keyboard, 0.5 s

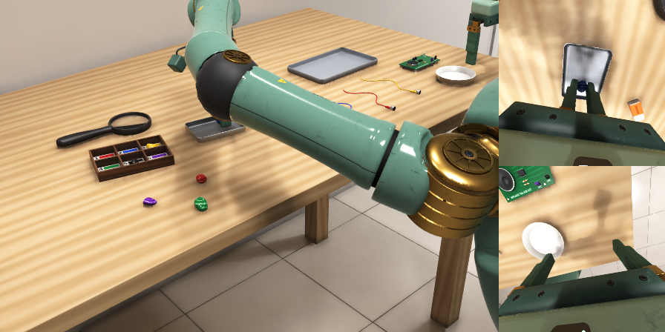R 505 471 1270, 0 100 0, 82 0 57, 110. L -73 499 1050, 1 100 1, -38 -1 92, 18. Camera 522, -2 50 87, 100 4 0

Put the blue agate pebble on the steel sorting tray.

L> a1 f3 z14
